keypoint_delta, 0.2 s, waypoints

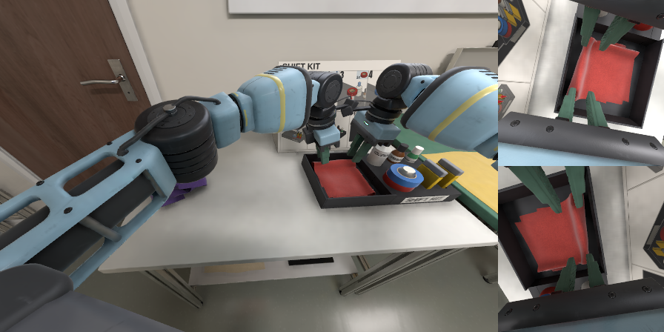R 320 320 390, -7 100 0, -6 0 100, 20. L 223 322 386, 33 94 2, 7 -1 -100, 20. Base. Head 14 43. Camera 386, 0 68 73, 100 0 0

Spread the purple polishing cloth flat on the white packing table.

R500498500 L498498500 B500500500
